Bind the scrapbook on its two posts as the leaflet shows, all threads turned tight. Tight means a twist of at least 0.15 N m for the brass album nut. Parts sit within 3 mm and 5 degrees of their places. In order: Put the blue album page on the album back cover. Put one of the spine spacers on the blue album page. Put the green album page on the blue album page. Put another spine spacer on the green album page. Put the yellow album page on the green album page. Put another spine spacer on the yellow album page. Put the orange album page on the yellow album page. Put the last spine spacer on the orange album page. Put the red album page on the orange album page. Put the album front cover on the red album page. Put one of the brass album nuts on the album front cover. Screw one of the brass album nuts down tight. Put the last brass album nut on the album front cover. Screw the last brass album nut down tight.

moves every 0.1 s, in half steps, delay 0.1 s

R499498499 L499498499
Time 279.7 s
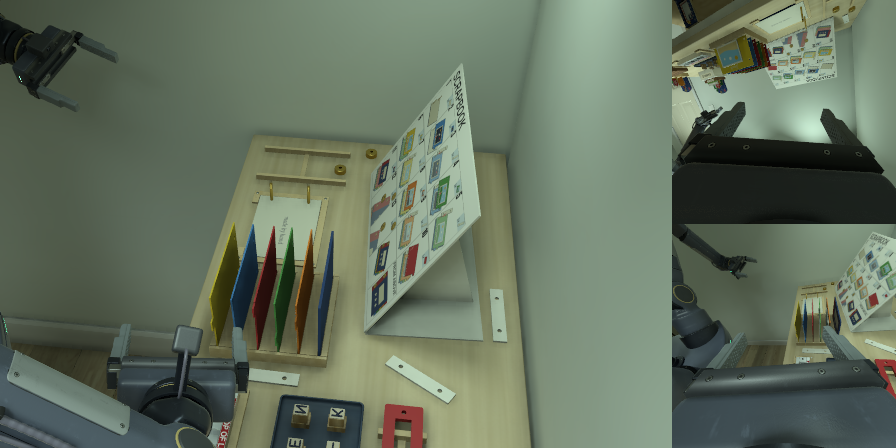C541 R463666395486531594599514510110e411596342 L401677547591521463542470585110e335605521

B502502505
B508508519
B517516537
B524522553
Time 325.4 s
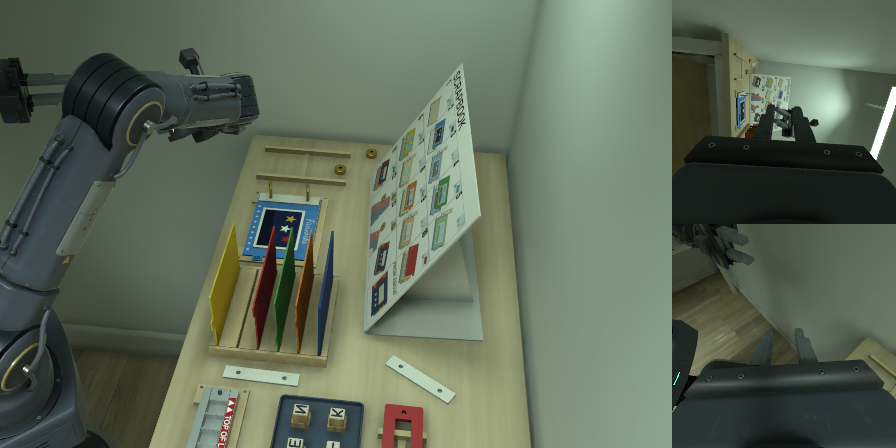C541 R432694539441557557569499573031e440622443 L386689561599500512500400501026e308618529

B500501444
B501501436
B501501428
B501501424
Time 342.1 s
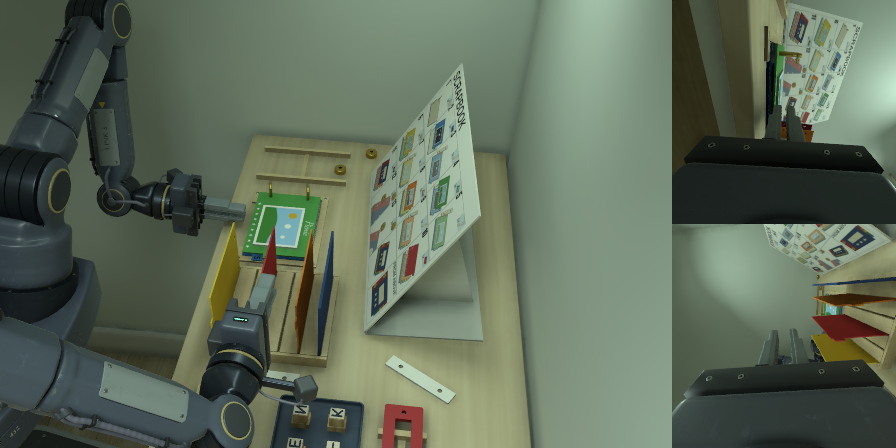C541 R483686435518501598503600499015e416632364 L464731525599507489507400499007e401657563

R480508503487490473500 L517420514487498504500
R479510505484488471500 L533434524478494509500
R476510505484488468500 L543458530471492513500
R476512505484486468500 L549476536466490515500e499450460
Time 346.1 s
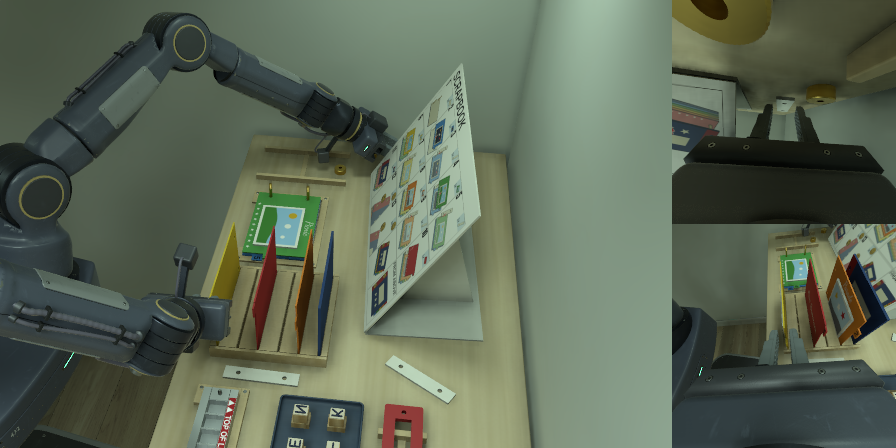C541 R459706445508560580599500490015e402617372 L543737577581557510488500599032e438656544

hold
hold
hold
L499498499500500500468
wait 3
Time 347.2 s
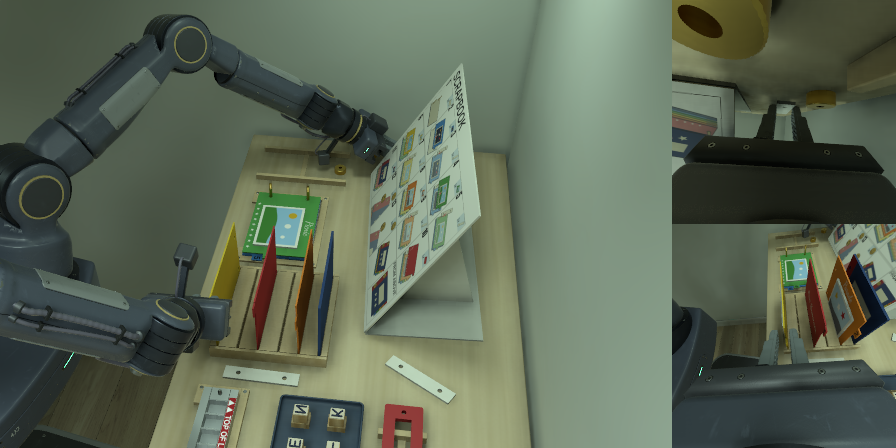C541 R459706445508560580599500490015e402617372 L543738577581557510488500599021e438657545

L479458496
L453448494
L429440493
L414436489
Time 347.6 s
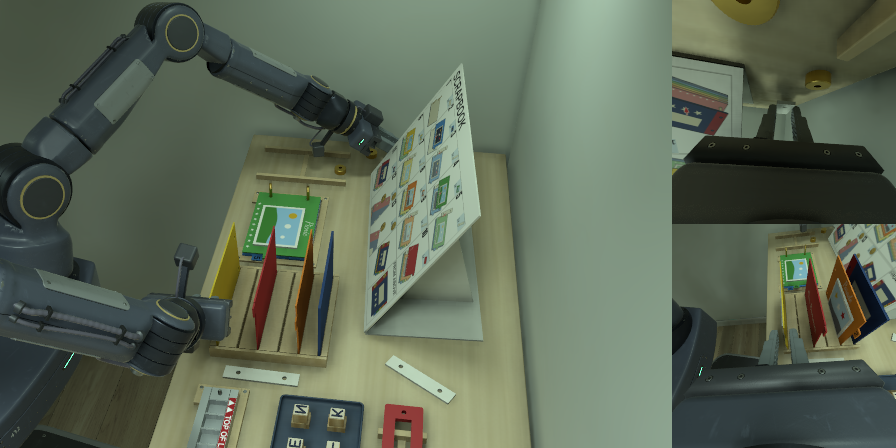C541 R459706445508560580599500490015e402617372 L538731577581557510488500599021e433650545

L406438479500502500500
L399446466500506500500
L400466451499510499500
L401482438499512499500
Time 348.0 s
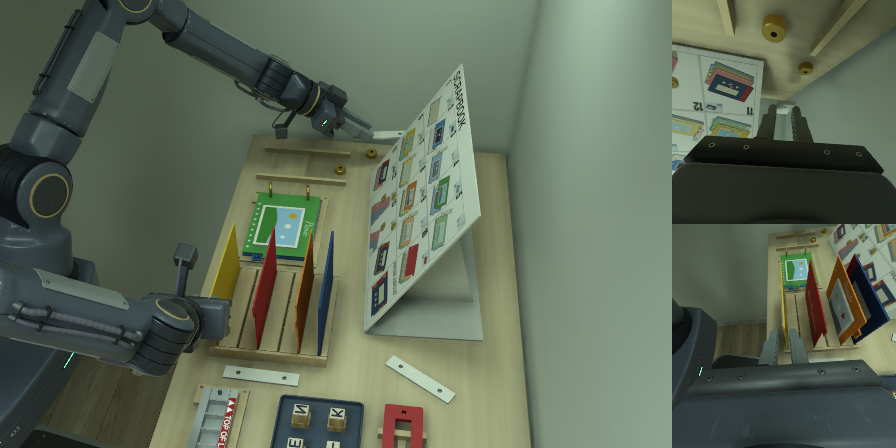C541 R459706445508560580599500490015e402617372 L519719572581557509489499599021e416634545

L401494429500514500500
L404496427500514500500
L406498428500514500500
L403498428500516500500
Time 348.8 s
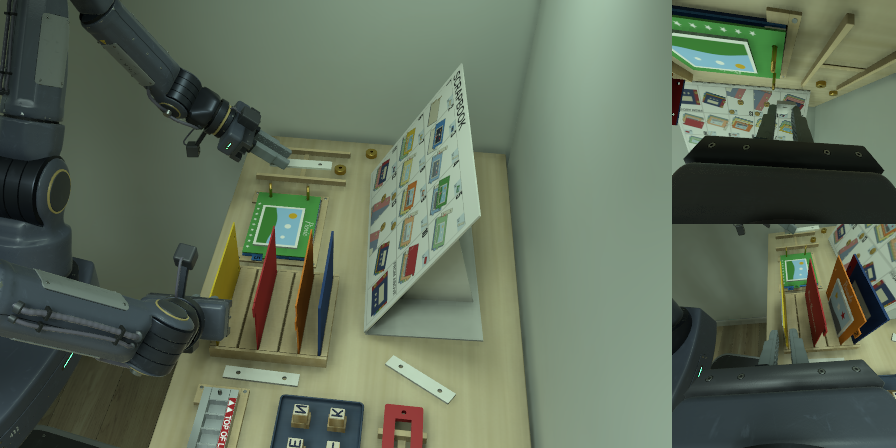C541 R459706445508560580599500490015e403617372 L481718545582557494507500600021e397617533

L490532493
L496516499
L496502499
hold
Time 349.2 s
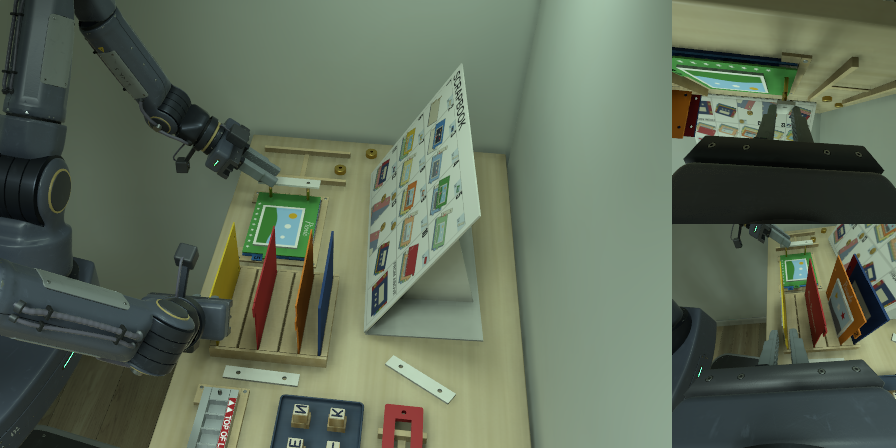C541 R459706445508560580599500490015e403617372 L477725542581557491510501599021e398621537

L499498499
R500504506 L499500499
R500512517e513506513 L497502500501498499500
R500518525e520510517 L497506500
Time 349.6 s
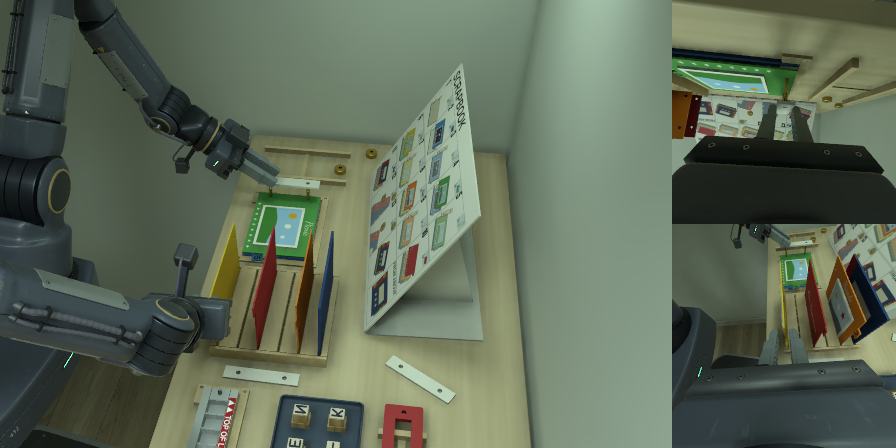C541 R459706445508560580599500490015e403618372 L477725542581557492510500599021e398621537

R500520528e521512515 L499508499
R500520528e523514514 L499508499
R500518525e521514512 L496508499
R500512517501502499500e514510508 L496508499
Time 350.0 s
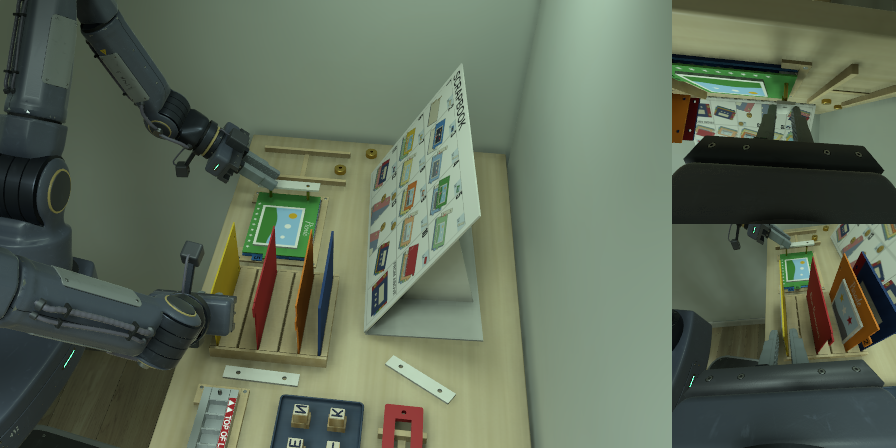C541 R460711451508560580599500490015e407620376 L477727542582557493509500600021e398622539

L499510499
L499512499
R499498499500500500500 L499516499
L499518499
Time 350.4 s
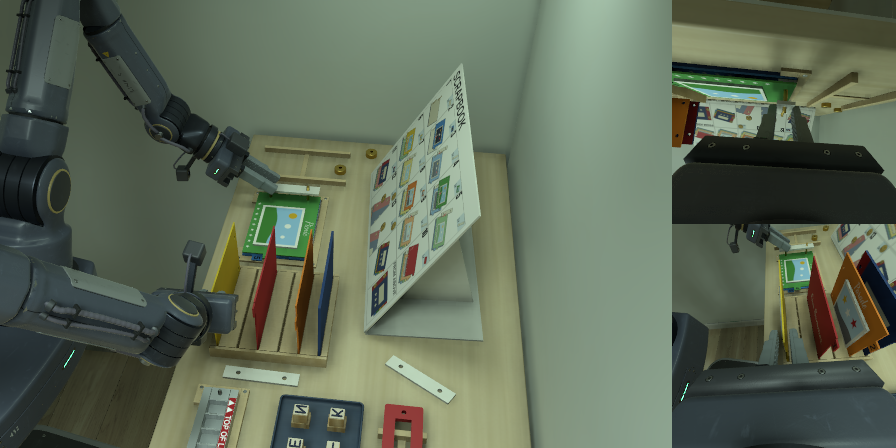C541 R460712453509560580599500489015e409621377 L477730542582557493509500600021e399624541

L499520499
L496516499
L497508500
L499500499
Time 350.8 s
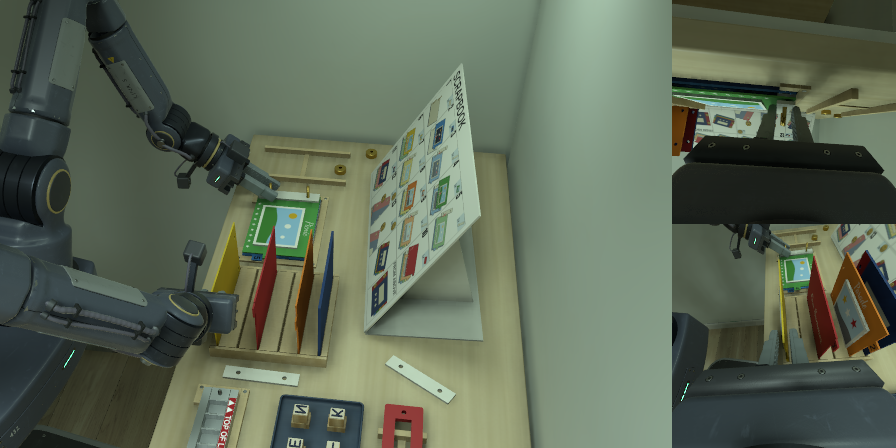C541 R460712453509560580599500489015e409621377 L477734542582557493509500600021e400628545

hold
hold
R496498499500500500485 L499498499500500500510
hold
R499498499
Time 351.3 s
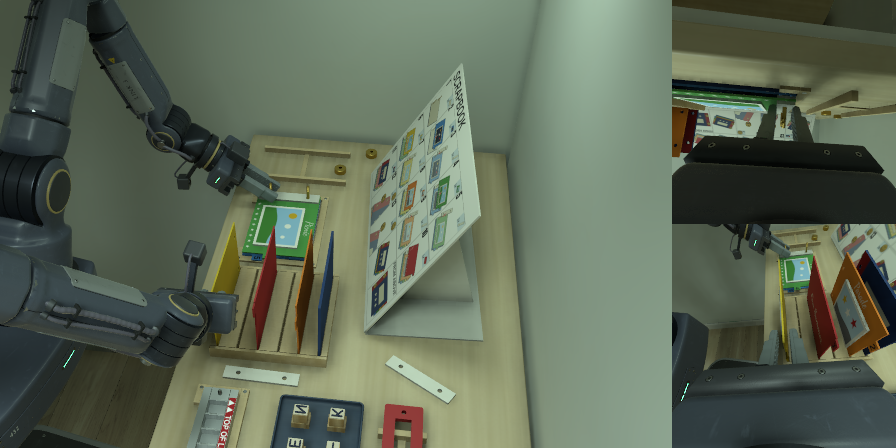C541 R460712453509560580599500489015e409621377 L477734542582557493509500600021e400628545

hold
hold
hold
R496490499 L497486500
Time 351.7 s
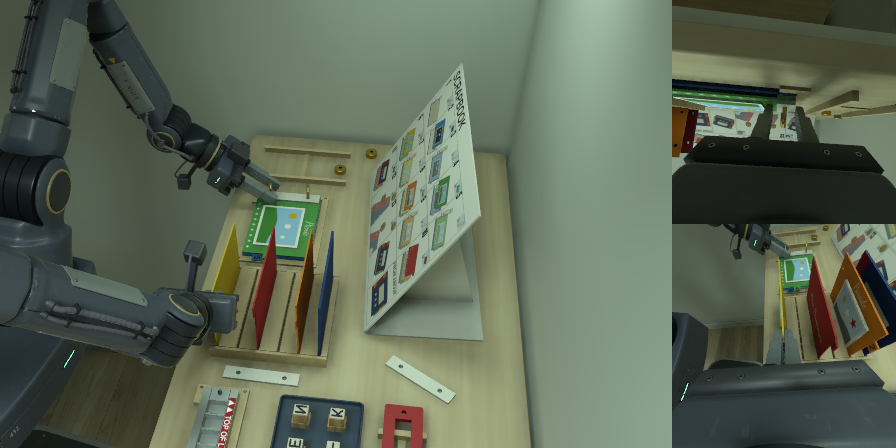C541 R460712453509560580599500489002e409621377 L477734542582557493509500600031e400628545

R496472499 L497466500
R496450499501500501500 L497446494504504499500
R496434499 L497436483508512494500
R501436499506506508500 L500442472514520491500
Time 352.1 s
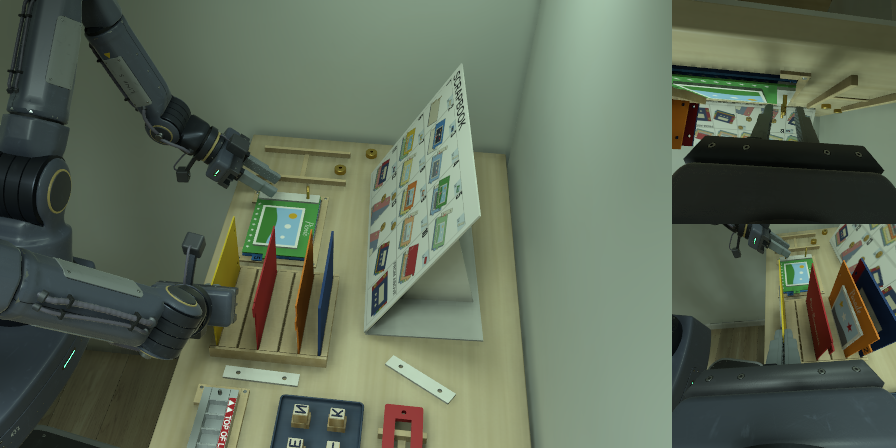C541 R460707453509560580599500489002e406619377 L477729542582557492510499599031e399623540

R506458500510512518500 L499460466517526488500
R510478498516518524500 L501470462520530486500e491494492
R511488497519520527500 L499474460521532484500
R508492497517520528500 L498472459520530483500
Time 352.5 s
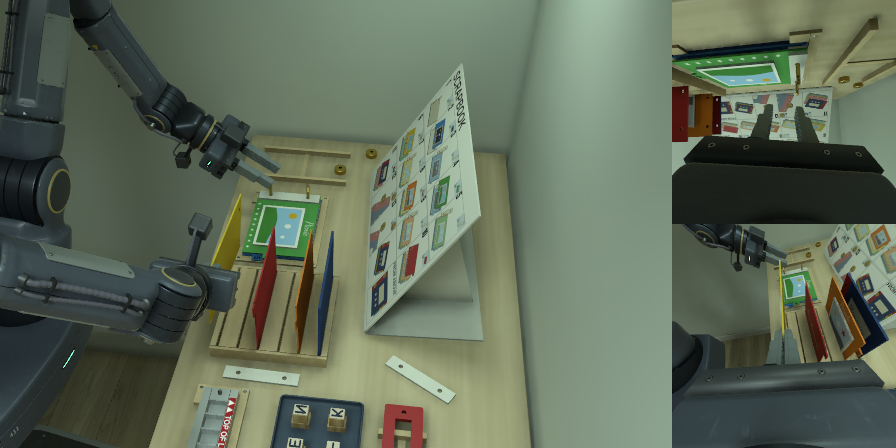C541 R461698453509555583598512482001e402616377 L477719535584552484527486595031e397618534

R508492497519518529500 L498472459521530481500
R508492497519518529500 L499472460521528481500
R510492496517518528500 L498472459521528481500
R511490497517516528500 L498472459519528480500
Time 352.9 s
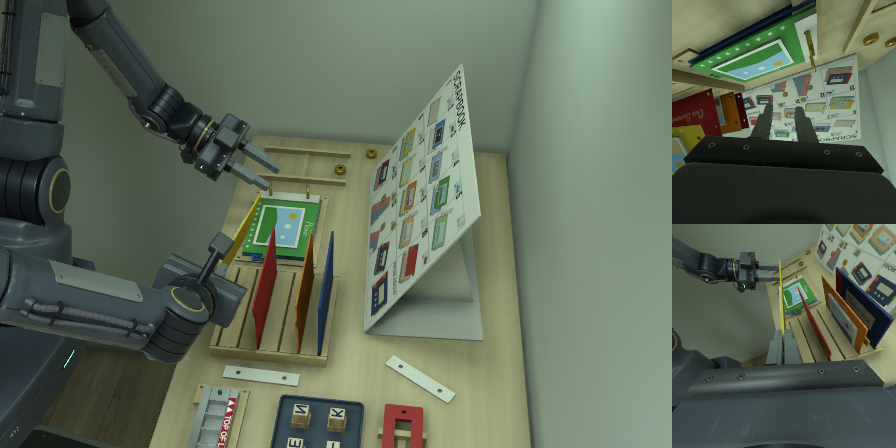C541 R464697453510546588589535472001e405618374 L478714527585545473543468584031e396617532

R511490497519516529500 L498472459521526478500
R513490496519514529500 L499472460521526478500
R513490496519514529500 L497472460519526477500
R513490496519514529500 L497472460521526476500
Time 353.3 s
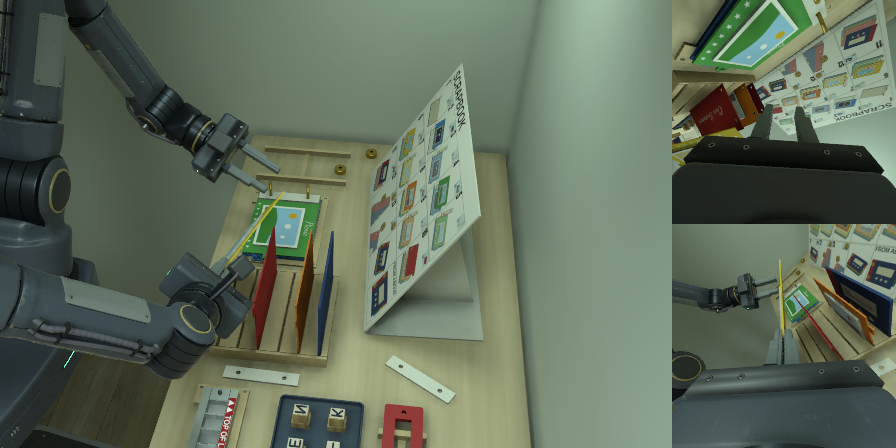C541 R467695452511537592576556468001e407621373 L478708519585537463552449568031e396616531

R511490497520512531500 L498472459521524476500
R513490496520512531500 L498472459519522474500
R514490494520512531500 L498472459519522474500
R514488494517510531500 L497472460519522471500
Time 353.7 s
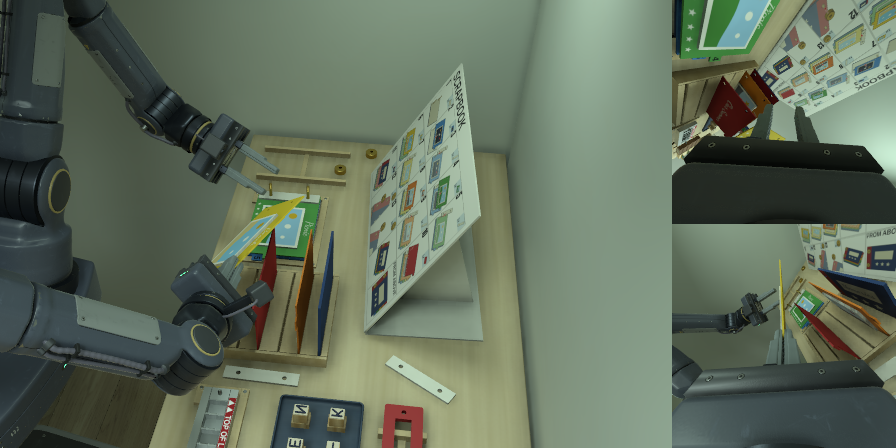C541 R470693452513526596558576471001e411624371 L478703511584529453552431550031e397615530

R515488493517508531500 L495472462519520471500
R517488494520508531500 L495474462519518471500
R520490494522508532500 L497472460519520471500
R521488493520506531500 L497472460518518470500e500506511
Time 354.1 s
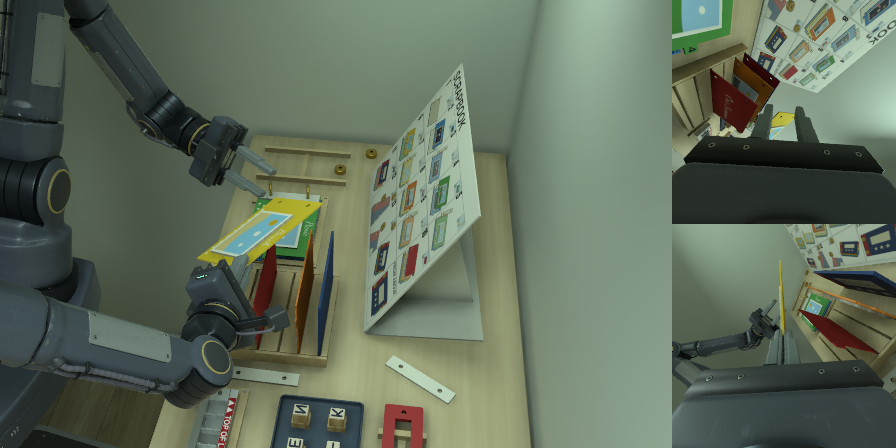C541 R474691451514516598537591479001e414627369 L477698503581519444542415531031e397615530

R524486493519504532500 L497472460518518467500e500508514
R527484490517504531500 L497472460516516469500e502506510
R531484488519504529500 L497472460518516467500
R531484488516502524500 L495472462516514469500
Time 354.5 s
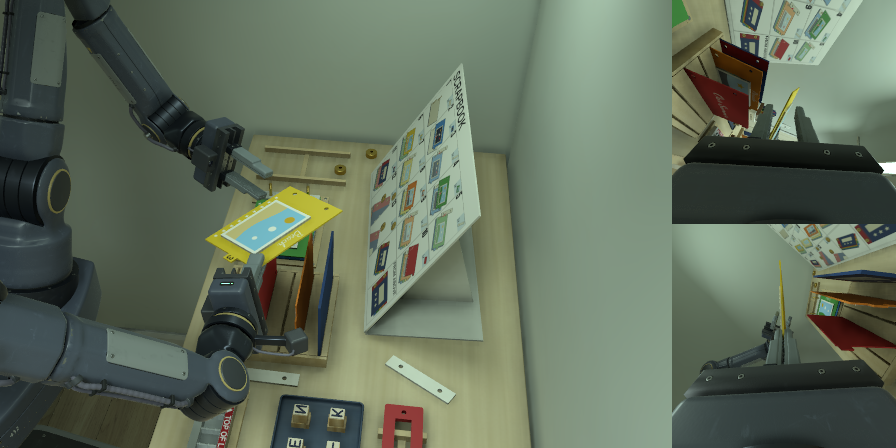C541 R479689449515507599514599491001e417632368 L477692495576510436525404515031e397616532

R530486490512500517500 L495474465515514470500
R518490493506500508500 L495478470512510476500
R507494496 L495484479510508481500
L501488482505506489500
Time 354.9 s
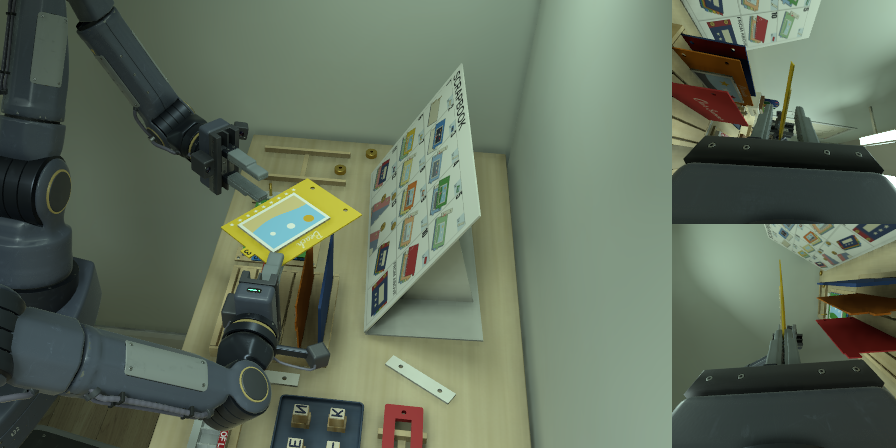C541 R485686447515500599501600500001e420635368 L477687488571502430505400503031e398617533

L512494479
L521498473
L526500467
L526498470
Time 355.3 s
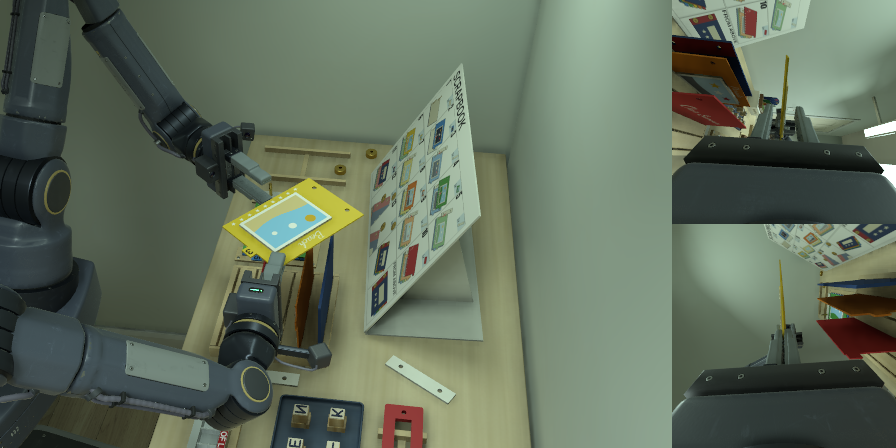C541 R486686447516500599500600500001e420635368 L480686483569500428500400500031e400619534

L521498476
L511498483
L503498491
hold
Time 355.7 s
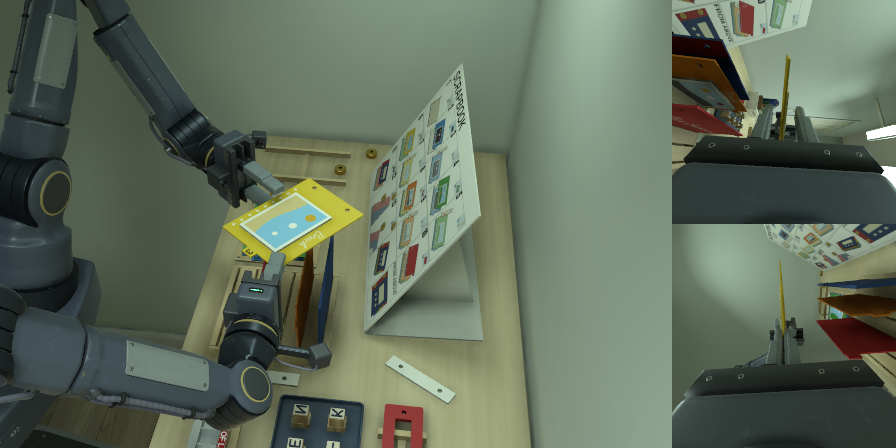C541 R486686447516500599500600500001e420635368 L484686478569500428500400500031e403621536

hold
L497498500501500499469
hold
L499498499
hold
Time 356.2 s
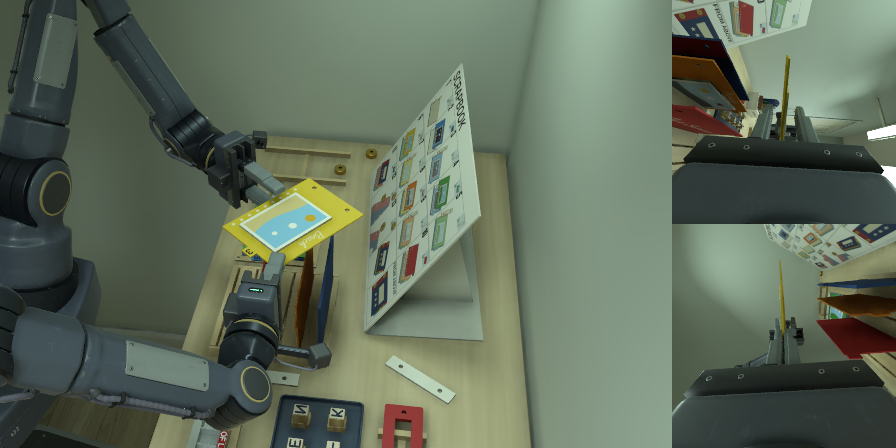C541 R486686447516500599500600500001e420635368 L485686478569500428500400500031e403621536

R497500500501500501500
hold
hold
R497498497
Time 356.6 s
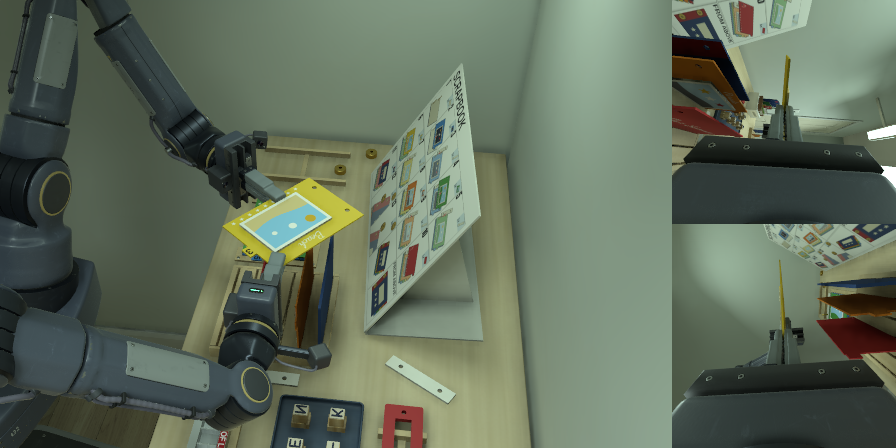C541 R486686447516500599500600500001e420636368 L485686478569500428500400500002e403621536

hold
hold
R499498499500500500514
hold
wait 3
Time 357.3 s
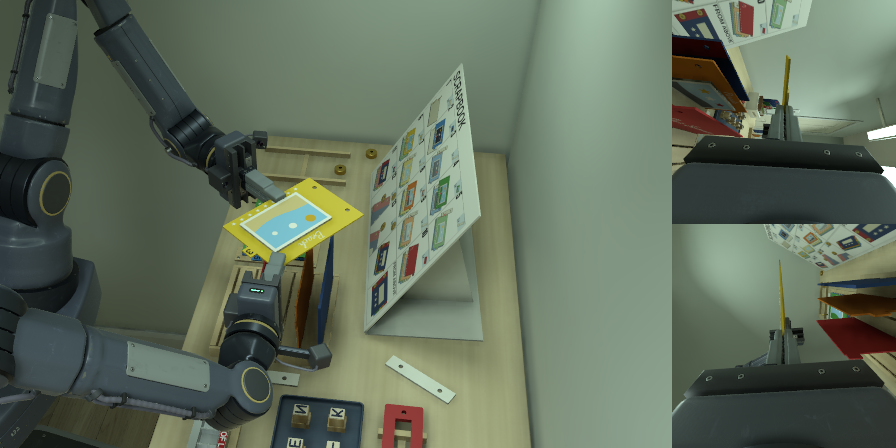C541 R486686447516500599500600500008e420636368 L485686478569500428500400500001e403621536

hold
R496498490
R494498477
R491498463e491494489 L494498509500496500500
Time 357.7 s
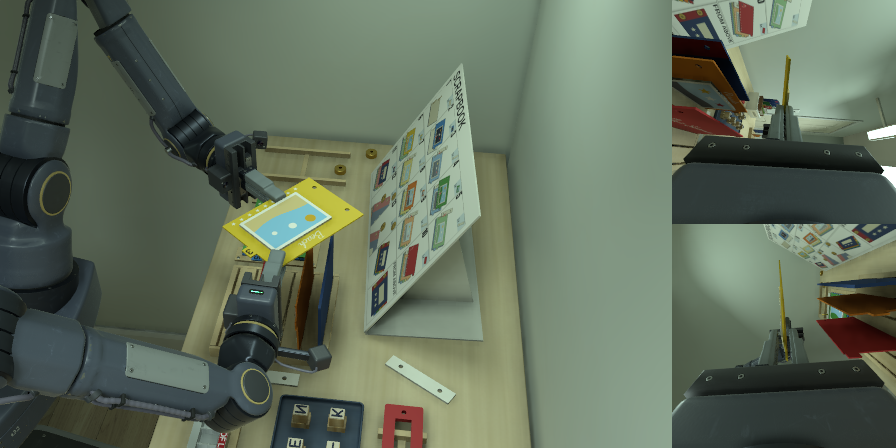C541 R486686446516500599500600500015e420635367 L485686478569500428500400500001e403621536

R488498452e488492486 L491496527500488500500
R488498452 L484496548501480501500
R492498459 L478498568500472503500
R494498475 L476506582500466503500
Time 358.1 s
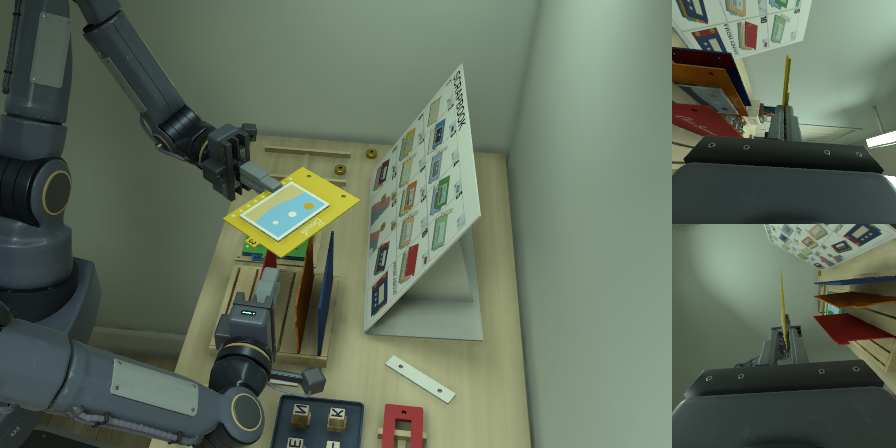C541 R484686437516500599500600500015e418634364 L483686485576501435501400499001e400618533

L475516592501462504500
L473528594503462503500
L472538598503460503500e485516527
L472550595500462503500
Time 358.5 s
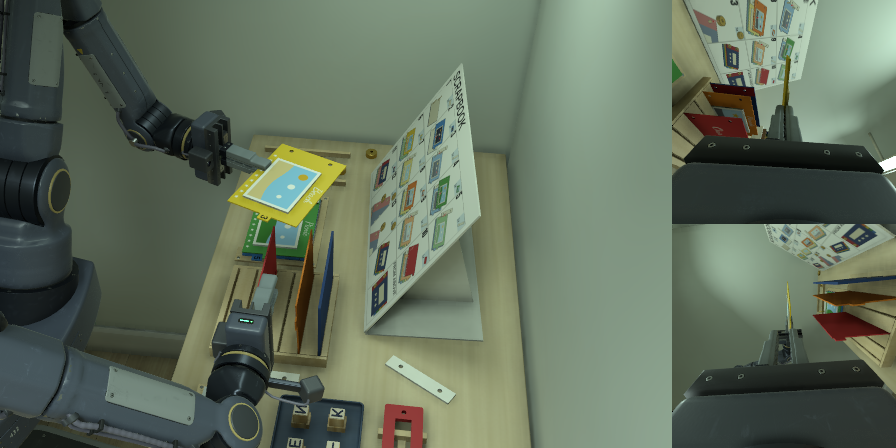C541 R484686435516500599500600500015e417634363 L477690504591504458504400499001e396614529

L472560595500462503500
L473574585501466504500
L477584570503472503500
L484590546501480501500
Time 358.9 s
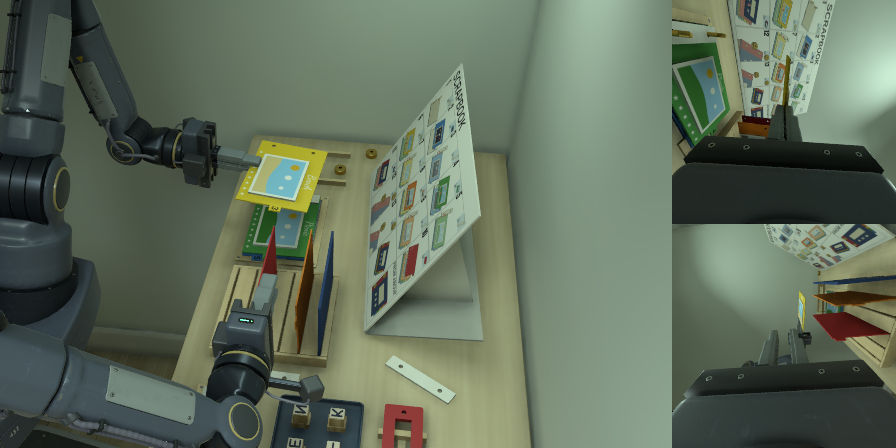C541 R484686435516500599500600500015e417634363 L472704523598507483507400499001e394624542

L490594521e501612585
L497580503e502600564
L499558499
L497534497
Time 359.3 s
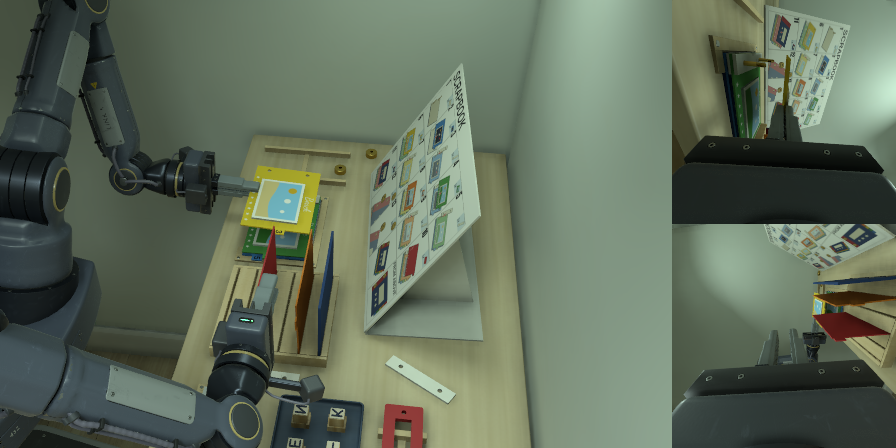C541 R484686435516500599500600500015e417634363 L471722528599507489507400499001e394645559

L497514497
hold
hold
hold
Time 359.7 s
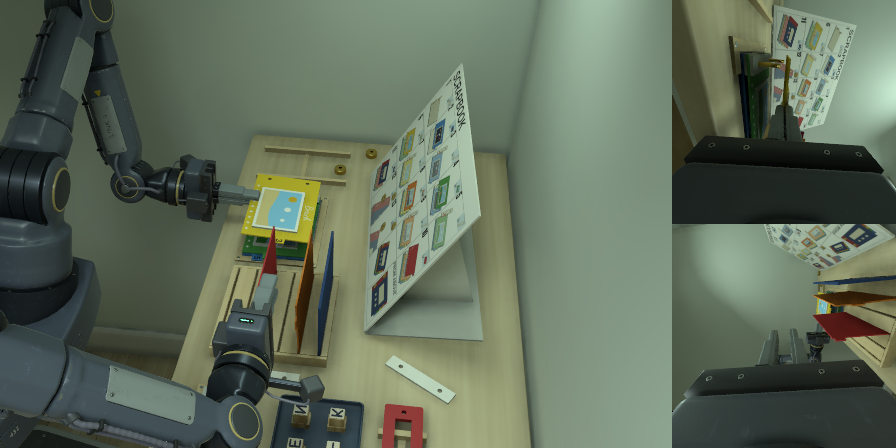C541 R484686435516500599500600500015e417634363 L471726528599507489507400499001e394651562

L499502499
L499506499
L499508499
L499508499
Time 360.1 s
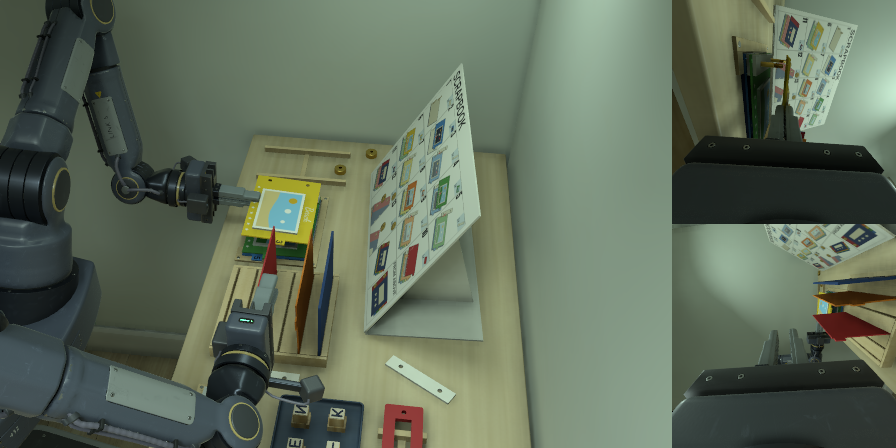C541 R484686435516500599500600500015e417634363 L471727528599507489507400499001e395652562

L497510500
L497510500
L497510500
L499510499
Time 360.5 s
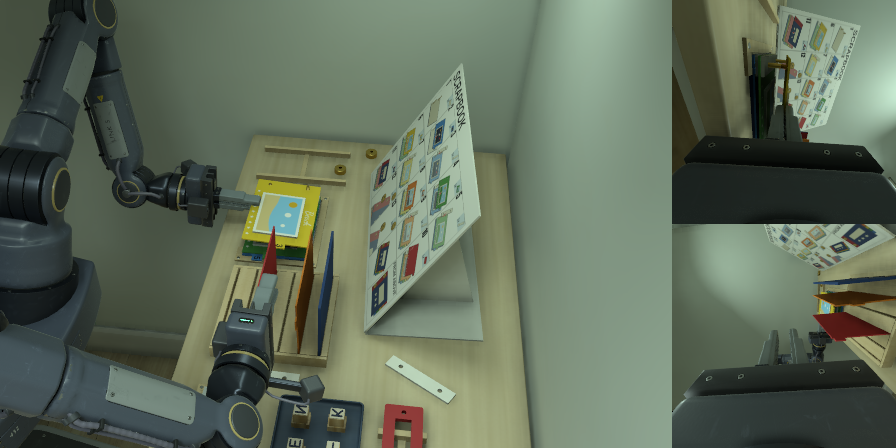C541 R484686435516500599500600500015e417634363 L471729528599507489507400499001e395654563

L499514499
L499516499
L499510499
hold
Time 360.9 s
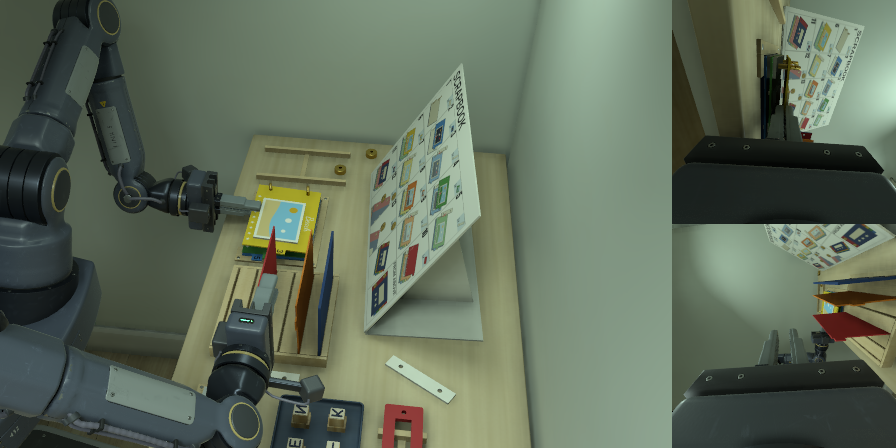C541 R484686435516500599500600500015e417634363 L471732528599507489507400499001e395658564

hold
L497498500500500500510
L497498500500500500507
hold
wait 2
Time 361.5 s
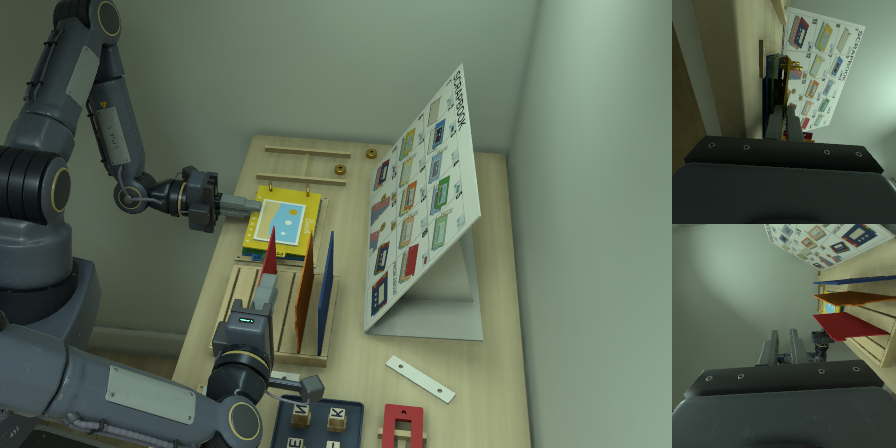C541 R484686435516500599500600500015e417634363 L471733528599507489507400499009e395659565

hold
L497498497
L489496495
L480496492
L476496490
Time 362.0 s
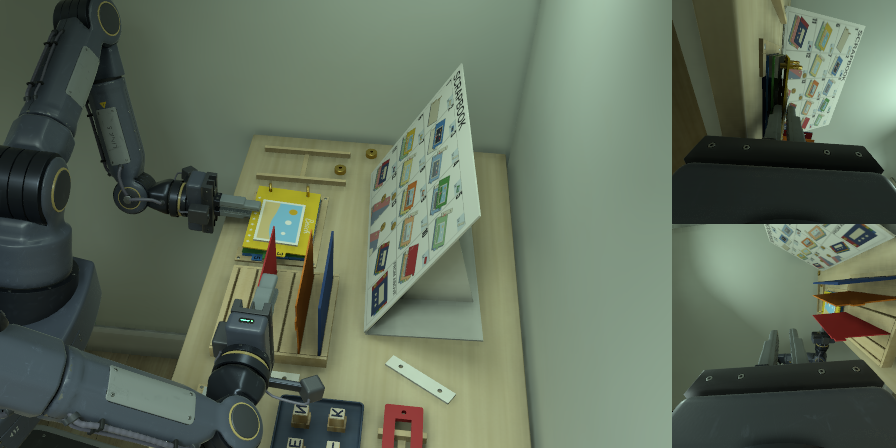C541 R484686435516500599500600500015e417634363 L470733527599507489507400499007e395659565

L474496489
L474496489
L480496492
L487498496
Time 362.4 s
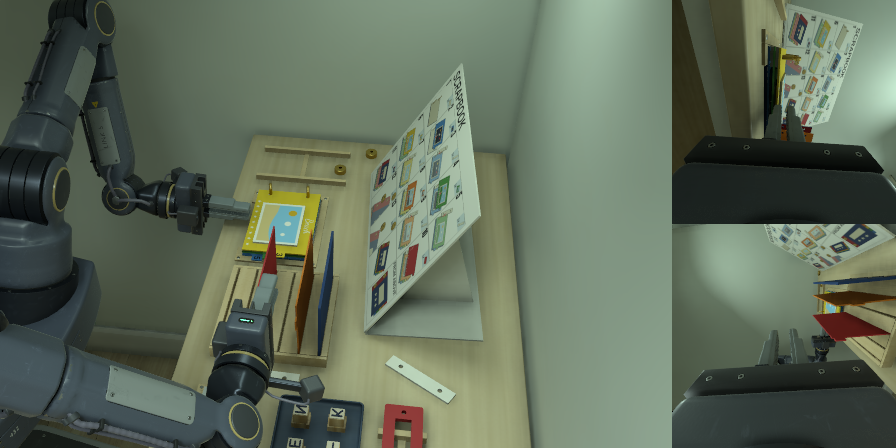C541 R484686435516500599500600500015e417634363 L465732526599507489507400499007e393658565

hold
hold
hold
R499502499497498494500 L497478497500500500525
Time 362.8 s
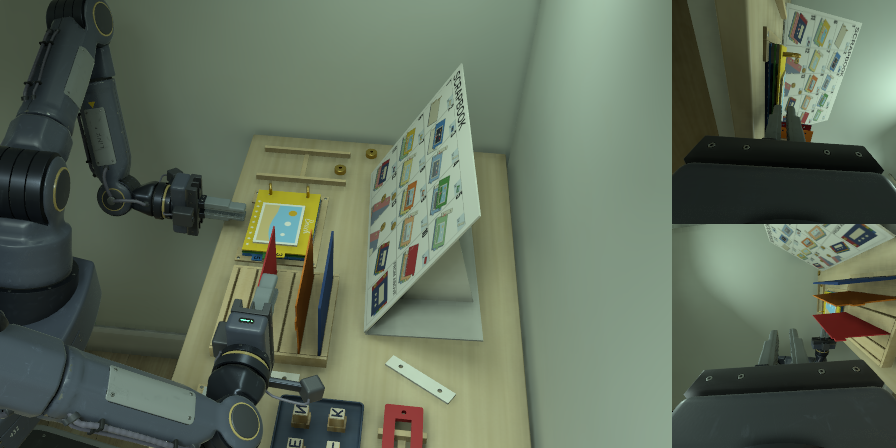C541 R484686435516500599500600500015e417634363 L464732525599507489507400499007e392659565

R499504499494496486500 L497454497
R499506499491494478500 L503426494506504503500e495404456
R499508501488490472500 L508412491511508505500
R499510501485488469500 L517422486520514511500
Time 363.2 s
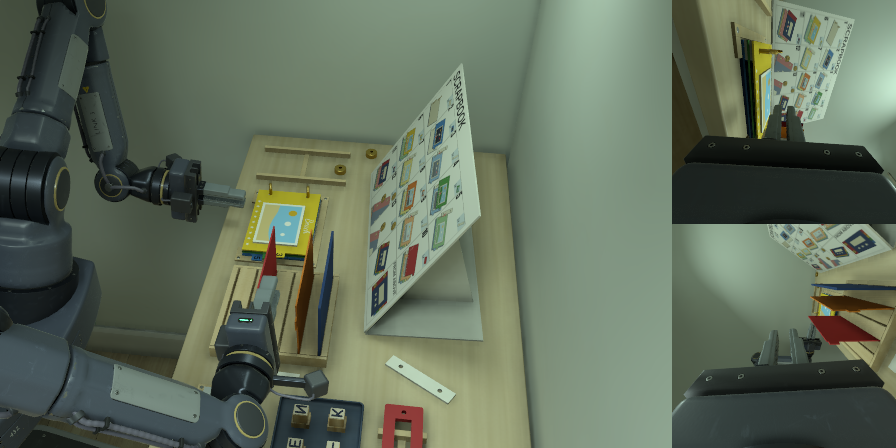C541 R484687435513503599511599496015e418635363 L465721525599509488509400497007e392648560

R501512501484488468500 L521444481526518514500
R501512501484490468500 L524460478527520515500
R501512501485490466500 L524466478529522517500
R500512500485488466500 L526468476529522517500
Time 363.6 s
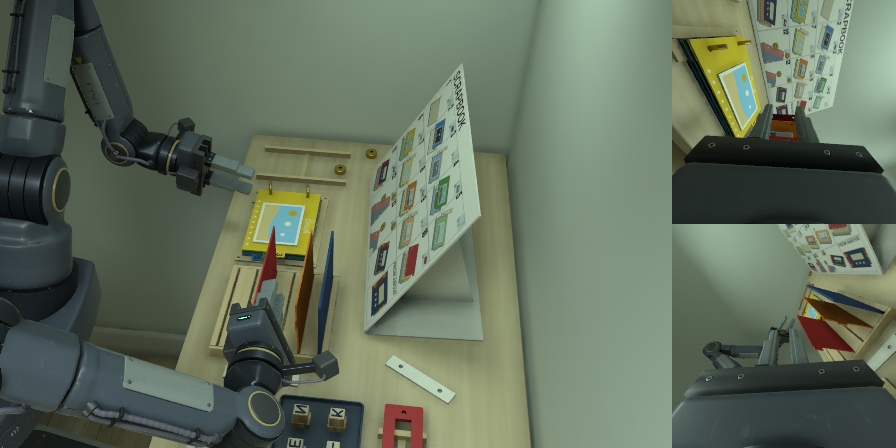C541 R485690436506512599534593487015e420635365 L469711521595522478517404478032e395624542

R501512499485488466500 L529470473529522517500
R503512500484490468500 L529472470529522514500
R503512500484490468500 L529474467529522514500
R501510501484488468500 L532478464527524512500
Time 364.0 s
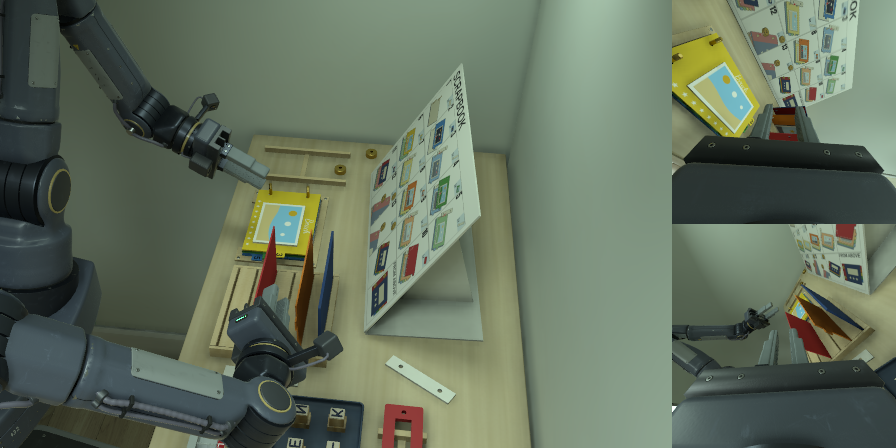C541 R486693436502522598557580481015e420636367 L476705515587538470523413455032e396611524

R503512500485488466500 L533480460527524512500
R503512500485488466500 L535482458528524511500
R503512500487488468500 L535484456528524511500
R503510500485490469500 L537486453528526511500
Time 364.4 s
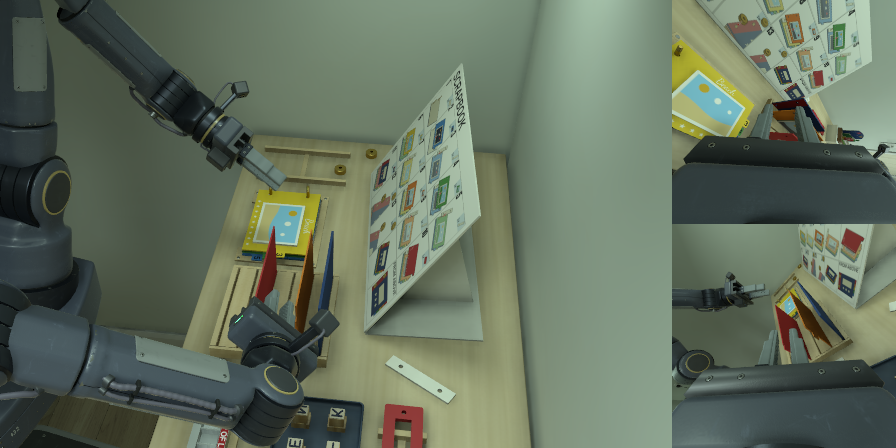C541 R487696436500532595576562479015e421635369 L483701507577553465520427435032e394607514

R503512500484490468500 L540486450527526512500
R503512500484490468500 L540488447526526511500
R503512500485488469500 L540492447526526508500
R503510500487490471500 L542494446524526507500
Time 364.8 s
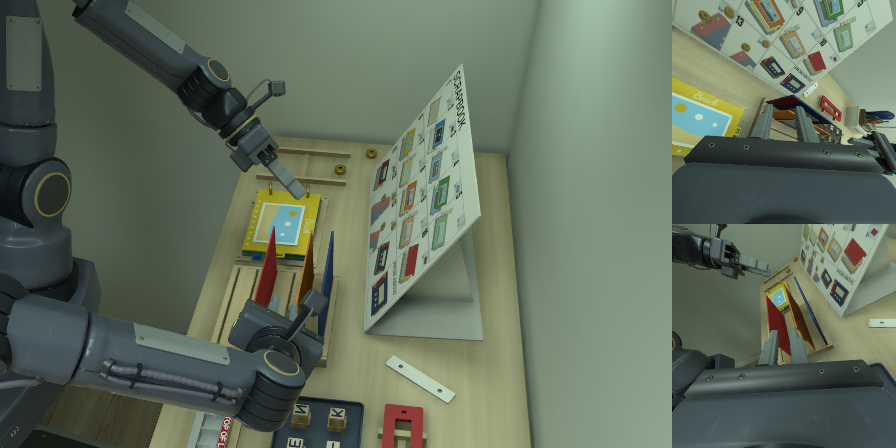C541 R488698436502542591589540480015e420634371 L492699497565566463512442419032e395607515

R503510500485490469500 L543496441524526507500
R504510499485490469500 L544498437524526507500
R504512499485488469500 L547500434526526508500
R506514503487488468500 L551502427527528507500
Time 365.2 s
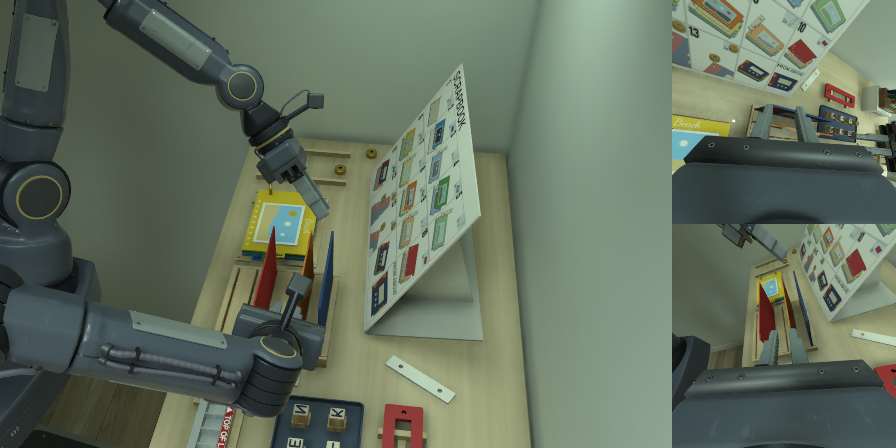C541 R489701436505550586597518484015e419632372 L502698484555575463498457410032e404611521

R506516508487490471500 L554504421527528507500e586520472
R505518518491494480500 L555506417526530505500e591524460
R502518524496498490500 L555506414524530504500
R500514520 L557508410523532505500
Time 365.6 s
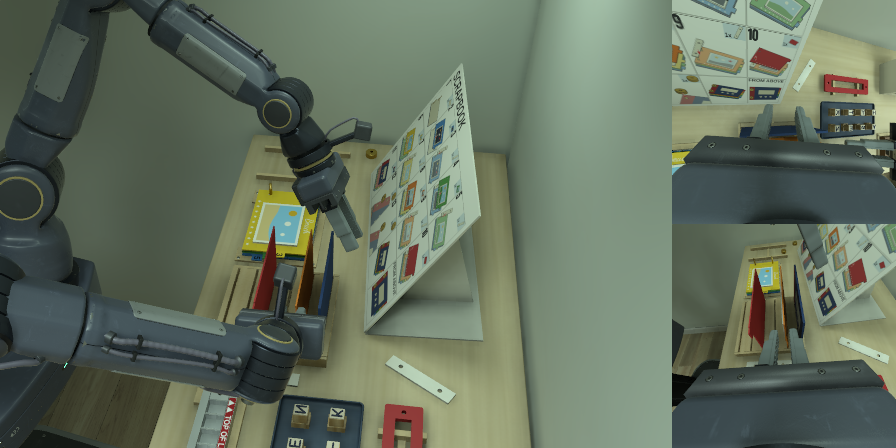C541 R491705439509556583599499489015e419632374 L515700468544584468480474405032e421616516

R500506508 L557508410521530504500
R499500501 L555508409520528503500
L554508404520528503500
L554510404518528501500
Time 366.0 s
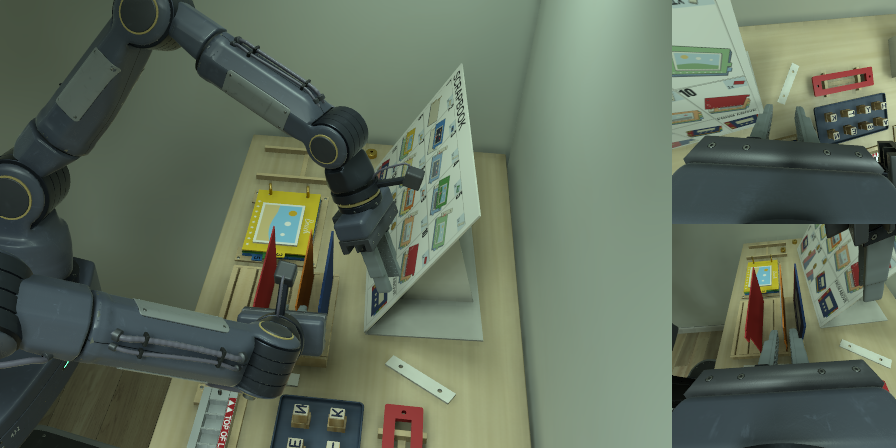C541 R491706441510556582599498489015e420633375 L527702449534590473461488409032e440624505

L552510406516528501500
L549516406514528500500
L545526410513526498500
L533552449510518498500
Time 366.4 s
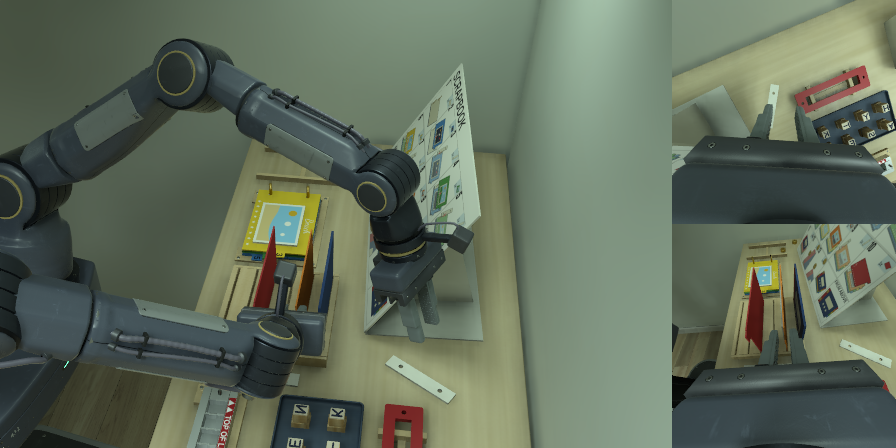C541 R491706441510556582599498489015e420633375 L538706430527593477443497418032e455638487

L517584491504510499500
L507596527
L503586540
L503568537
